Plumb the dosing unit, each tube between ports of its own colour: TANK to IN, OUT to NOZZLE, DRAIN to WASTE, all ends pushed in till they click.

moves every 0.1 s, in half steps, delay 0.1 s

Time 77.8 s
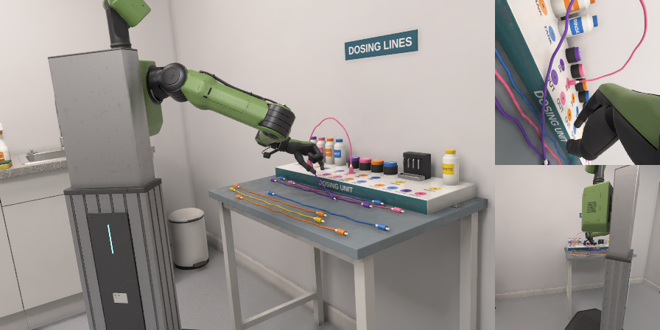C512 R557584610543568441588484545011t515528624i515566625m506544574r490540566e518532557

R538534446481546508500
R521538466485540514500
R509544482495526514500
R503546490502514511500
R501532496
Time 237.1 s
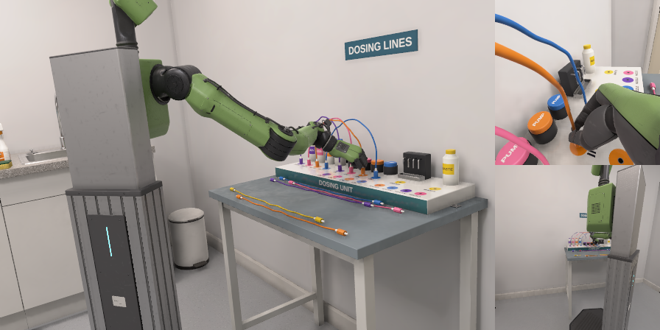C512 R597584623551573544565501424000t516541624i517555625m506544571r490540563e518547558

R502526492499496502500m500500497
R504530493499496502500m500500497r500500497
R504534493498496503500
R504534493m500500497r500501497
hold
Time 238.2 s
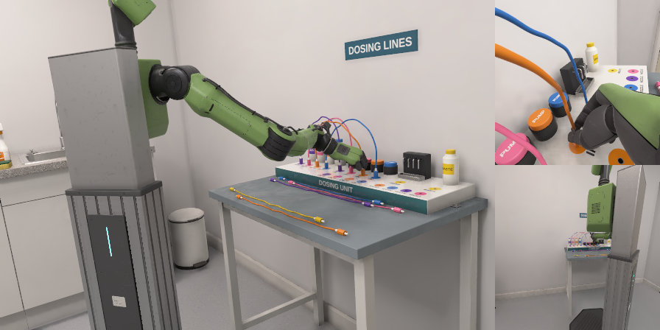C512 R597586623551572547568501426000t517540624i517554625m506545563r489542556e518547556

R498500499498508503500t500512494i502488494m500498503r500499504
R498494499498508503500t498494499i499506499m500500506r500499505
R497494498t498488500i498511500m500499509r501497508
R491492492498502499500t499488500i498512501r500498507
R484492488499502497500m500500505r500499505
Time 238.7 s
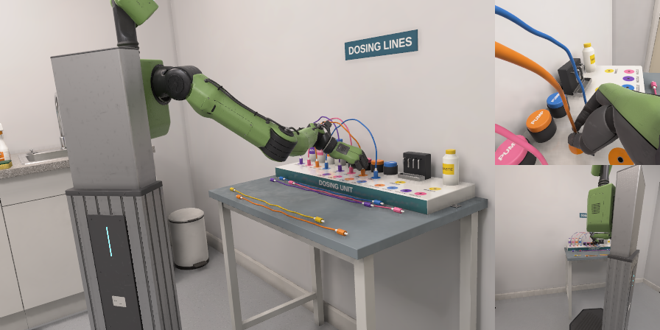C512 R597586623551574544564501424004t515533624i516561625m507544571r490540562e518547557

R479492484499502497500t500497500i500503500
R475494479498502496500i500499500
R464486470497502494500t500501500i500499500
R449474464496504491500
R434474478487494495500
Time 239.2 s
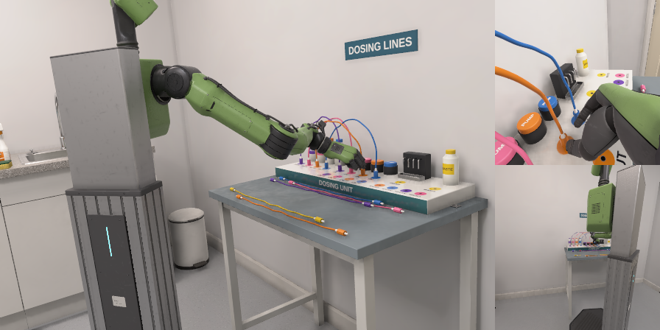C512 R590583617556572541563496422012t515528624i515566625m507544574r490540566e519542548

R426484504470478504500
R422494520457466510500
R420498523454462513500
R418498522455460514500
R417496520457460515500
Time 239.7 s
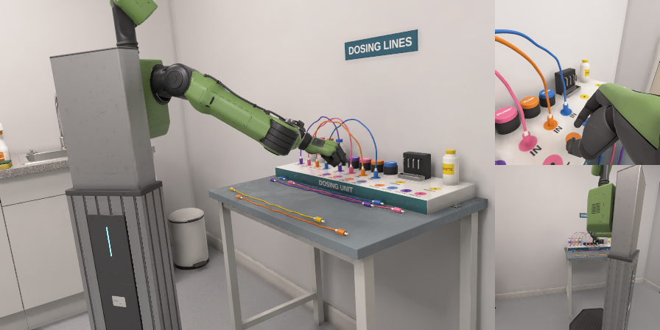C512 R570580618543585530579479443012t515528624i515566625m507544574r490540566e518542545

R419494516458460513500
R423494514460462514500
R435496509465468512500
R449498508473474510500
R469498505485484505500
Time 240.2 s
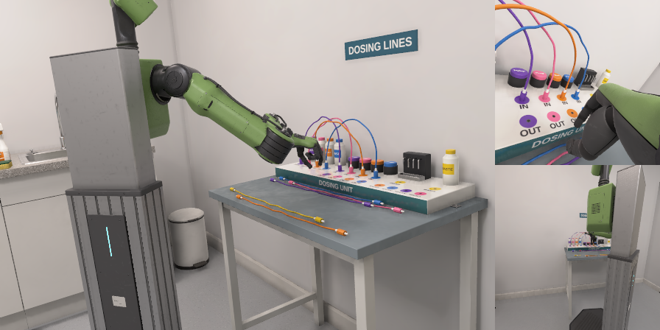C512 R550579620527596509595475479012t515528624i515566625m507544574r490540566e514548547

R487500502494494503500
hold
R500502500500500500500
hold
hold
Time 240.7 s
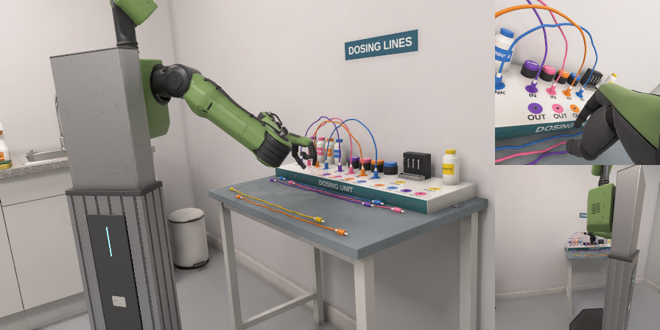C512 R548579620525597506596476485012t515528624i515566625m507544574r490540566e513549547

B500500503
B500500512
B500500526
R500498504 B500500540
B500500552
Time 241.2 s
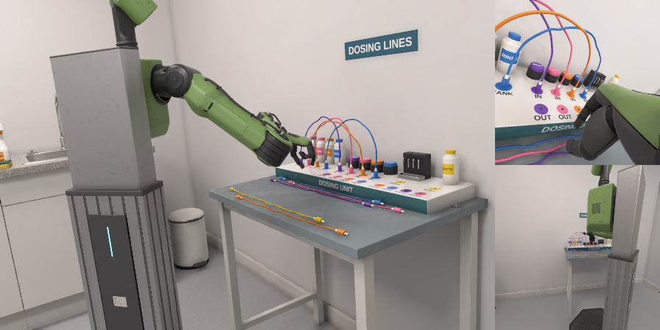C512 R545579627524597508597476489012t515528624i515566625m507544574r490540566e514549554

B499500561
B499500569
B499500575
R499500502500498500500 B500500580
B500500582
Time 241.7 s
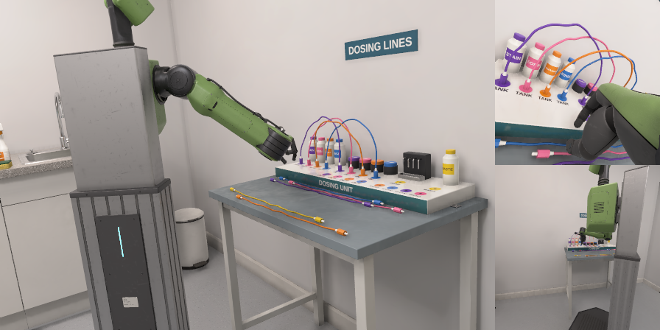C512 R528578658522597513596477512012t515528624i515566625m507544574r490540566e515550581

B500500581
B499500578
B499500573
B500500566
R499500498 B500500557
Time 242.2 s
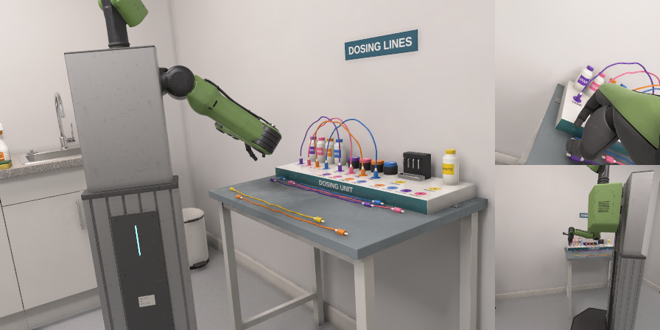C512 R498578688517597519589477539012t515528624i515566625m507544574r490540566e507550610

B500500546
R501500497 B500500534
R501498497500502500500 B500500521
R502500499 B499500507
B492500492
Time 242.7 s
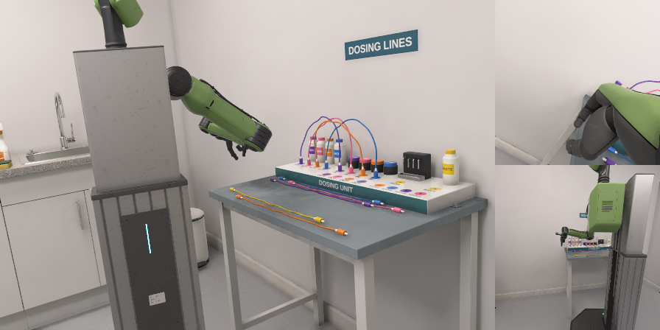C512 R482578699515597521584477550012t515528624i515566625m507544574r490540566e502550621

B481500476
R502498495 B467501460
R504496490 B455502445
B445503434
B439504428
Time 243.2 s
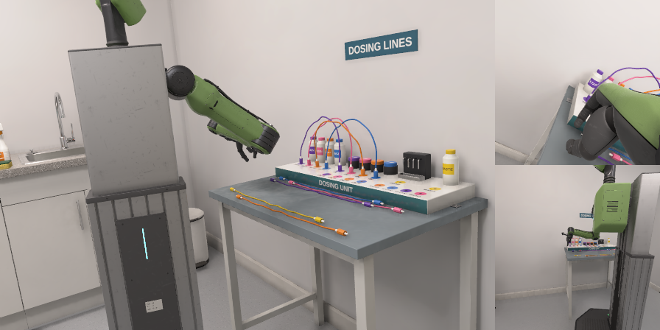C512 R502579675518597518589476539012t515528624i515566625m507544574r490540566e514549589

B435504425
B435504425
R499498498 B438504428
B445504434
B454503446
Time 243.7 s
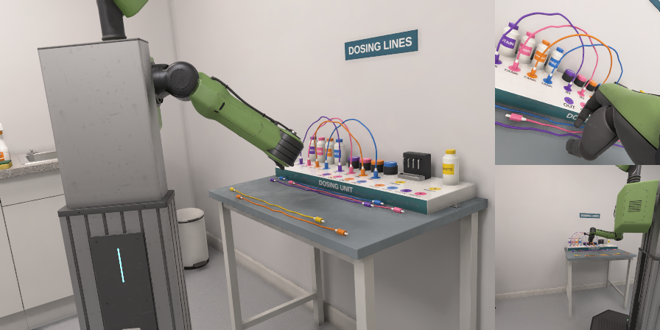C512 R533579613522597514596476514012t515528624i515566625m507544574r490540566e522549528

B465502460
B478501476
R499502507
hold
hold
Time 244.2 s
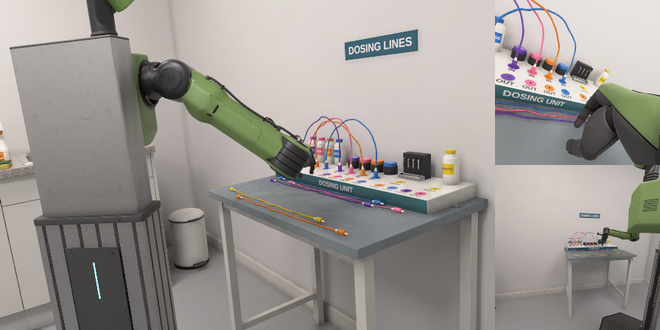C512 R540578587523597512597476504012t515528624i515566625m507544574r490540566e521549510

hold
hold
hold
hold
hold
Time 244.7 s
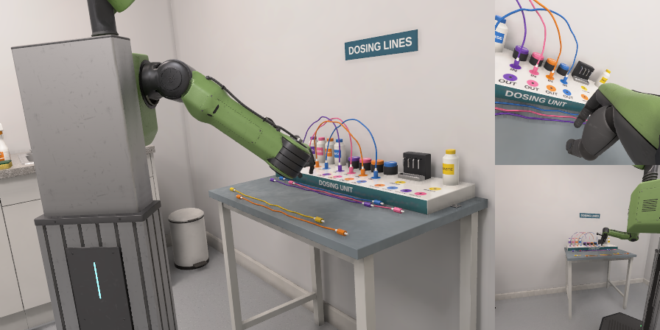C512 R540579588523597511597477504012t515528624i515566625m507544574r490540566e521549510

hold
hold
B499500500
B497500501
B496500501
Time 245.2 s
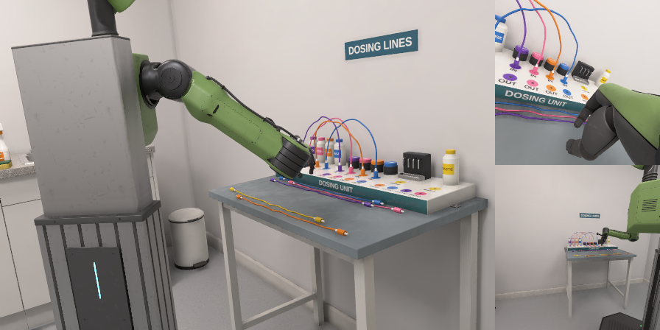C512 R540579588523597511597477504012t515528624i515566625m507544574r490540566e521549509

hold
hold
hold
R500510484491494498500
R500522463480488496500
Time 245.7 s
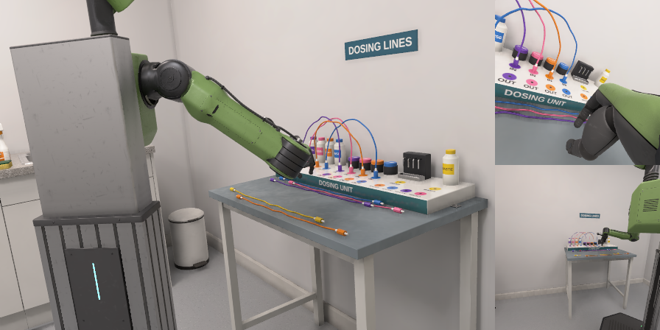C512 R540579587523597511597476505012t515528624i515566625m507544574r490540566e521549508

R499532438466482494500
R499536422454478492500
R502542413448476492500
R504542410450474493500
R506540409449474495500
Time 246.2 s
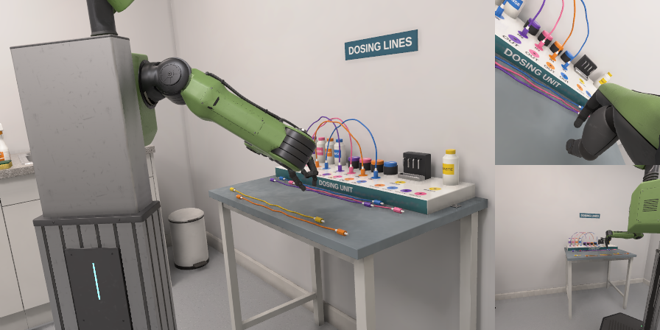C512 R541588568530594482592477531012t515528624i515566625m507544574r490540566e525540496

R503532409449474495500
R492514413450482496500
R482498423454490497500
R487514451470496503500
R497536476488500508500
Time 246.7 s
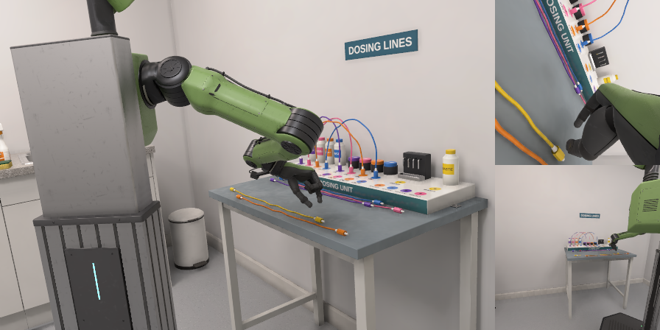C512 R540592545538578451585492553012t515528624i515566625m507544574r490540566e527532490

R502534494499502507500
hold
hold
hold
R504514493500502503500
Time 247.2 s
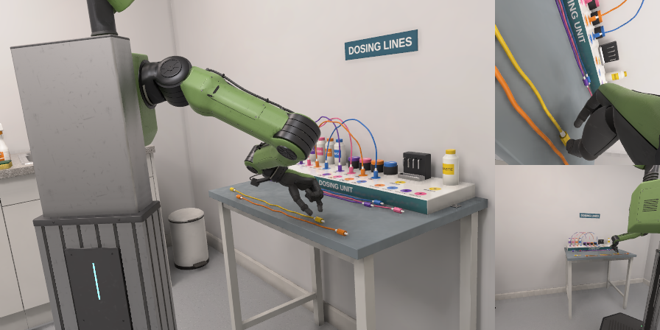C512 R540597544535579449585496552012t515528624i515566625m507544574r490540566e525534489

R508530485
R508530485502502504500
R504520493
R501510498500500503500
hold
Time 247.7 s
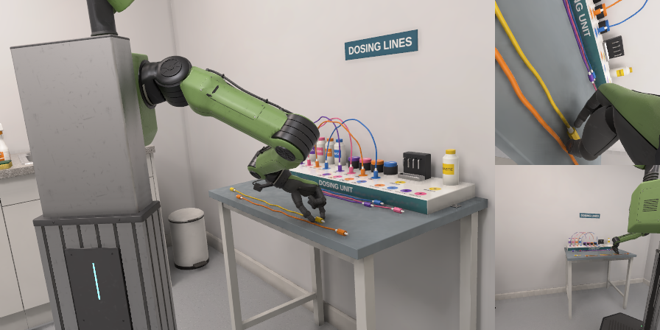C512 R541602542532580449586498551011t514529624i515566625m507544574r490540566e524535487

Rt502499501
Rt503499501
Rt503501501i500497500
Rt503504501i500495500
hold
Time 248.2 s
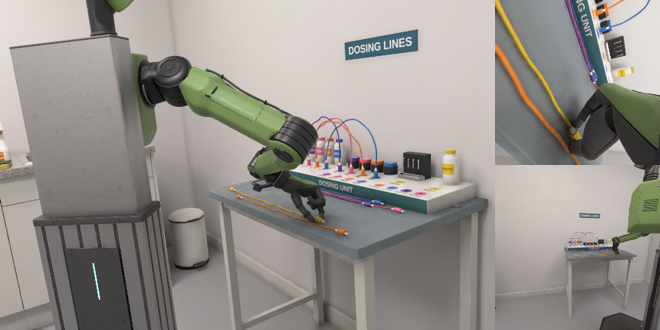C512 R541602542532580449586499551009t512530624i515564625m507544574r490540566e523536487

Rt503505500i501495500
Rt503507500i501495500
Rt503505499
Rt502507498i501496498
Rt502513496i501490496m500500497r500500497
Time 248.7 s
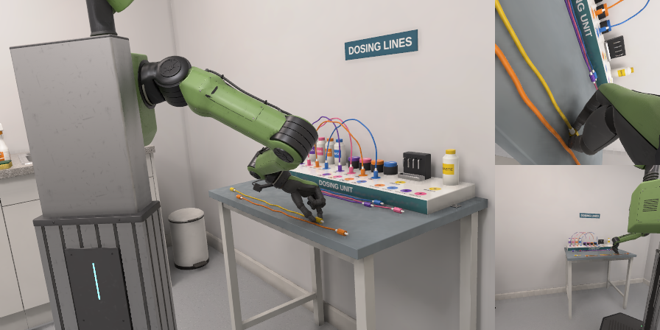C512 R541602542532580449586498551003t514533625i516559626m507544574r490540566e524535487

Rt503519493i503484493
R501502498m500500497r500500497
Rt503517494i503484494m500500497r500500497
Rm500500497
Rm500500497r500500497
